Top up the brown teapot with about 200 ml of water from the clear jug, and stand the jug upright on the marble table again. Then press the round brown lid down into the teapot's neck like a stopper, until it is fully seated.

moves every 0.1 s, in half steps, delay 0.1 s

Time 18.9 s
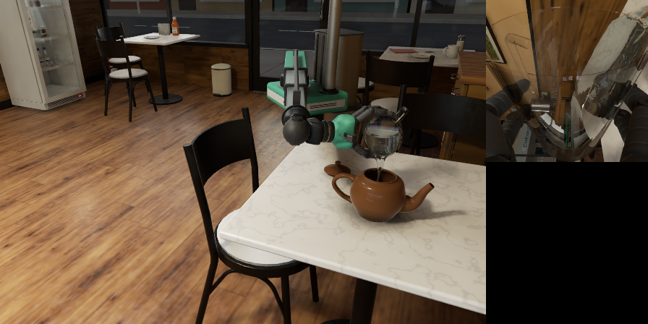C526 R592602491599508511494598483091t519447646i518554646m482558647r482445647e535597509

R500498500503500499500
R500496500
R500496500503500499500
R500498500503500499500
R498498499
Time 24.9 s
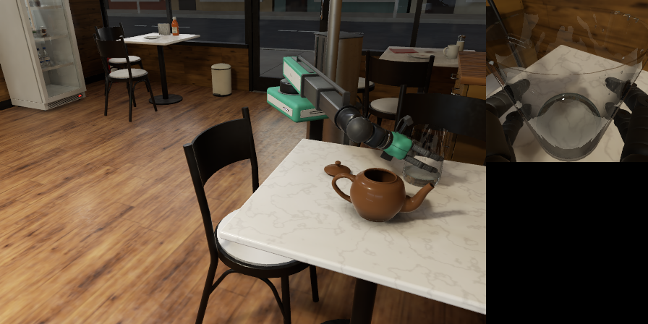C526 R635630510590542514515500401091t519447646i518554646m482558647r482445647e577604527

hold
hold
R500498500
hold
hold
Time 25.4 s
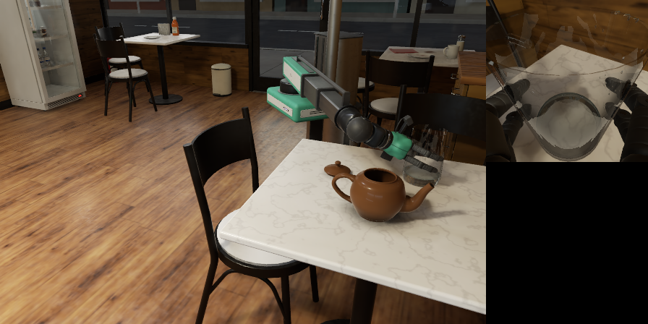C526 R635630510590542514515500401091t519447646i518554646m482558647r482445647e577604527

hold
hold
hold
hold
hold
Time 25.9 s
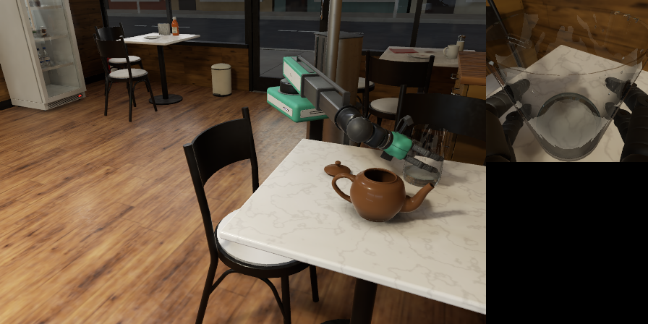C526 R635630510590542514515500401091t519447646i518554646m482558647r482445647e577604527

R500500500t500524499i500462496m500462498r500536497
Rt500507500i500489501m500489501r500511501
Rt500499500i500501500m500501500r500499500
Rt500498500i500502500m500502500r500498500
Rt500497500i500503500m500503500r500497500
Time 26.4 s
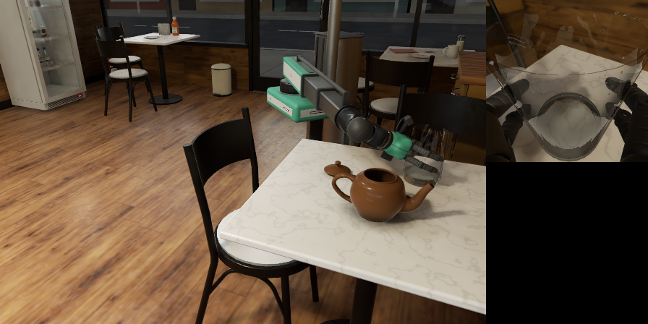C526 R635630510590542514515500401094t519446646i518556646m482559647r482444647e577604527

Rt500495500i500504500m500503500r500496500
Rt500487500i500513500m500512500r500487500
Rt500489501i500514500m500512500r500487500
Rm500507500
Rt500495500
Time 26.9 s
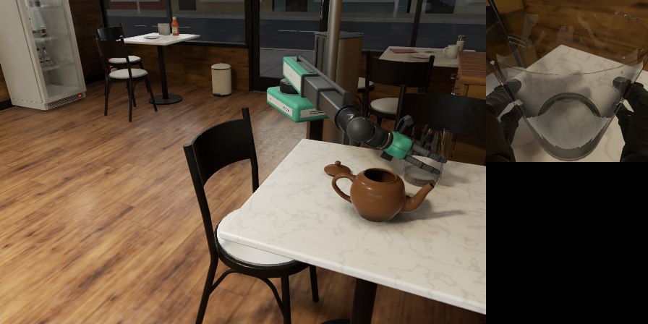C526 R635630510590542514515500401119t519433647i518568646m482572647r482431647e577604527

hold
Rm500499500
hold
hold
hold
